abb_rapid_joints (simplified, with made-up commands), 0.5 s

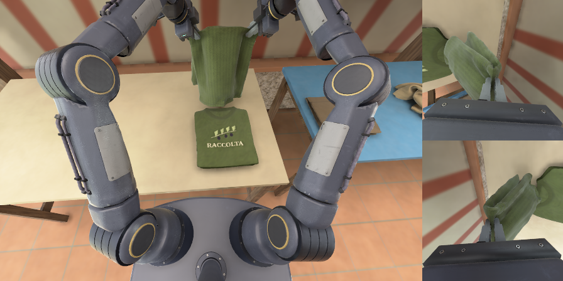R joints 1 47 26 37 -18 68 -93, 721 -138 401, 50 42 -76, -81 -7 -58, 7. L joints -17 42 1 48 -9 56 -78, 705 59 401, 56 -33 -76, 82 7 57, 8. Torso joints 534. Base. Camera 43 0 733, 52 0 -86, 1 -100 0
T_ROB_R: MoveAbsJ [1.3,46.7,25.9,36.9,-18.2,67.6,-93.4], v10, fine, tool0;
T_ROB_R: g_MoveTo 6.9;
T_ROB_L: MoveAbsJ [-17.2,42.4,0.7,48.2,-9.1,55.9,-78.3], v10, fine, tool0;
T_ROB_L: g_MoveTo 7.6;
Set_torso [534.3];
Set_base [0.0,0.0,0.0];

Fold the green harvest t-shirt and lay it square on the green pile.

T_ROB_R: MoveAbsJ [3.5,46.7,26.0,42.4,-18.0,60.6,-94.1], v60, fine, tool0;
T_ROB_R: g_MoveTo 4.7;
T_ROB_L: MoveAbsJ [-16.0,43.0,0.9,52.4,-9.3,49.2,-79.1], v60, fine, tool0;
T_ROB_L: g_MoveTo 5.4;
